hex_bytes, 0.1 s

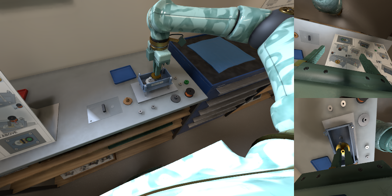R 43 344 386, 0 100 0, 37 0 -93, 11. L -422 173 88, 1 100 0, -94 1 -35, 110. Base. Head -21 55. Camera 1278, 0 82 57, 100 0 0

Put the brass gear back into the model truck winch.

7FC804825800800800F17800800800800800800000800800800800800
